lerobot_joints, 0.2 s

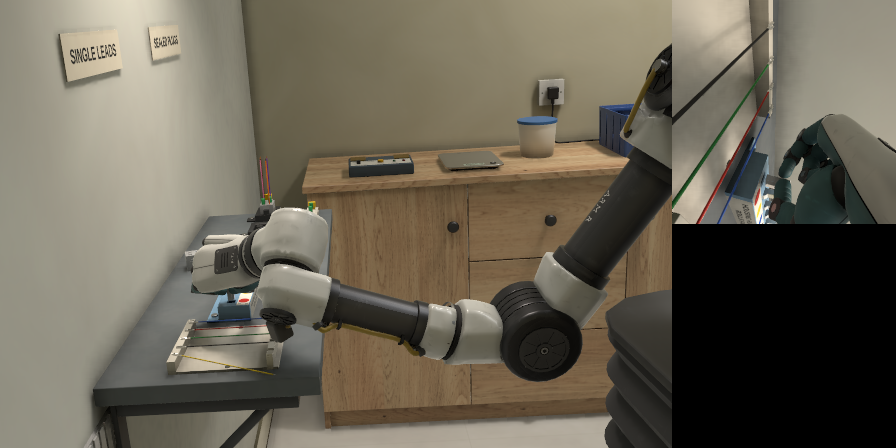R joints 32 6 83 -45 -65 -14, 593 -422 893, -1 -84 -55, 100 -5 6, 0, tips 17 37 107, 19 54 109, 7 44 68, -10 42 61, -21 40 55. Torso joints 276. Base. Camera 486 580 1267, -5 -96 -28, -99 8 -7
{"j1.pos": 32.5, "j2.pos": 5.6, "j3.pos": 83.4, "j4.pos": -44.8, "j5.pos": -64.9, "j6.pos": -14.2, "grip.pos": 0, "thumb_x.pos": 17.4, "thumb_y.pos": 36.8, "thumb_z.pos": 106.6, "index_x.pos": 19.2, "index_y.pos": 53.7, "index_z.pos": 108.9, "middle_x.pos": 6.8, "middle_y.pos": 44.3, "middle_z.pos": 68.4, "ring_x.pos": -9.8, "ring_y.pos": 41.5, "ring_z.pos": 61.3, "little_x.pos": -21.5, "little_y.pos": 40.0, "little_z.pos": 55.4, "t1.pos": 276.3, "forward.pos": 0.0, "left.pos": 0.0, "turn_left.pos": 0.0}

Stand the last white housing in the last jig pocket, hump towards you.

{"j1.pos": 31.2, "j2.pos": 6.3, "j3.pos": 85.4, "j4.pos": -42.1, "j5.pos": -63.5, "j6.pos": -15.7, "grip.pos": 0, "thumb_x.pos": 17.7, "thumb_y.pos": 39.2, "thumb_z.pos": 105.7, "index_x.pos": 18.8, "index_y.pos": 51.5, "index_z.pos": 108.0, "middle_x.pos": 6.8, "middle_y.pos": 44.3, "middle_z.pos": 68.5, "ring_x.pos": -9.9, "ring_y.pos": 41.4, "ring_z.pos": 60.8, "little_x.pos": -20.9, "little_y.pos": 40.1, "little_z.pos": 55.1, "t1.pos": 276.3, "forward.pos": 0.0, "left.pos": 0.0, "turn_left.pos": 0.0}
